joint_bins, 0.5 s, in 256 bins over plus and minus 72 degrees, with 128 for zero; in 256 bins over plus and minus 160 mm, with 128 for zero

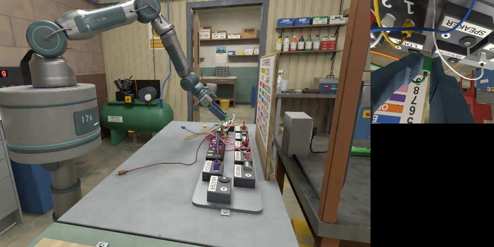R joints -37 64 89 -119 25 151, 675 370 979, 69 6 -72, -2 100 6, 16. Torso joints 411. Base. Camera 735 -749 1237, -22 94 -25, 97 22 -2

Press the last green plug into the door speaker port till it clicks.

127 129 127 129 128 128 0 128 128 128 128
